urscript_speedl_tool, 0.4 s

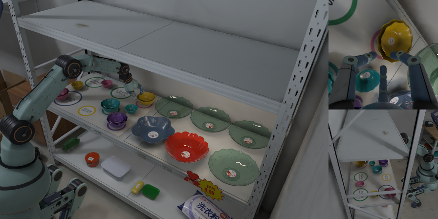R -138 988 1539, 35 91 24, 87 -21 -44, 36, tips 0 -26 147, 22 13 147, -23 13 147. Base. Camera 1070, 2 58 82, 100 -4 0

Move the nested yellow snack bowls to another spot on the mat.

speedl(in_tool([-0.004, -0.008, 0.037, 0.00, 0.01, 0.00]), a=5)
rq_move(193)
set_thumb([0.000, 0.006, 0.000])
set_index([-0.006, -0.003, 0.000])
set_middle([0.005, -0.003, 0.000])
set_base([0.000, 0.000, 0.000])
